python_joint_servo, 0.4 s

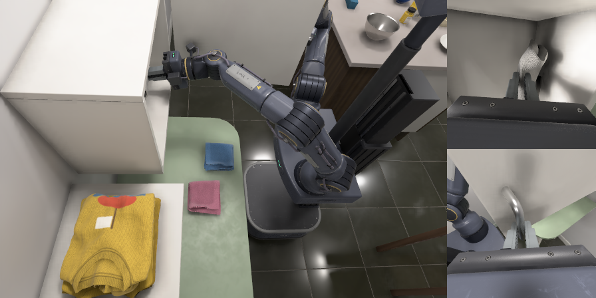R joints -72 -52 -14 118 -20 74 -6, 227 -169 1171, 44 70 -57, 85 -53 0, 12. L joints -24 45 24 68 -108 50 -5, 697 -50 1174, 97 -1 -23, -23 0 -97, 10. Torso joints 444. Base. Camera 532 553 1735, -10 -51 -85, -100 5 9
right.servo_j([-1.254, -0.912, -0.250, 2.065, -0.349, 1.295, -0.100])
right.gripper.move(0.012)
left.servo_j([-0.418, 0.789, 0.411, 1.189, -1.883, 0.868, -0.082])
left.gripper.move(0.010)
torso.move(0.444)
base.move(0.000, 0.000, 0.000)

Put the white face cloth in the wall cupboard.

right.servo_j([-1.254, -0.912, -0.253, 2.063, -0.346, 1.296, -0.098])
right.gripper.move(0.000)
left.servo_j([-0.415, 0.752, 0.410, 1.311, -1.861, 0.900, -0.030])
left.gripper.move(0.007)
